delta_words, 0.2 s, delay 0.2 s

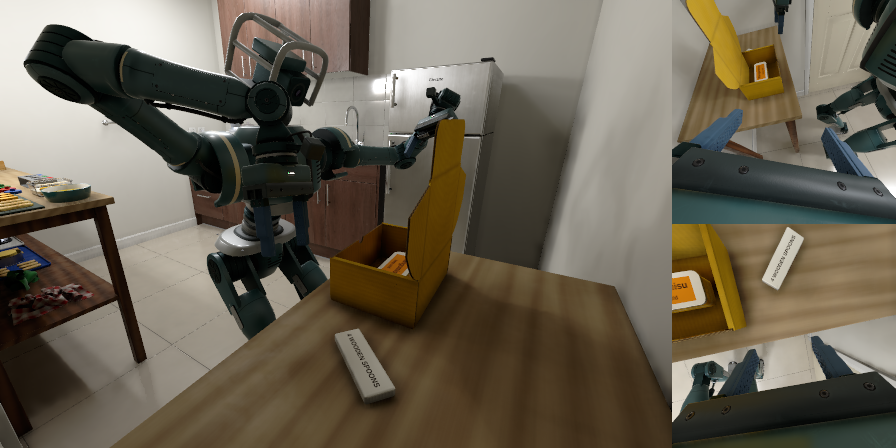R -78 186 437, 10 97 -23, -51 -16 -85, 74. L 250 78 866, -46 61 -65, -60 32 73, 110. Base. Camera 313, 0 33 94, 100 0 0

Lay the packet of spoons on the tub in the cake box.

R right 34 down 2 near 33 tipnear 4 cw 12 tipright 5 B500500500
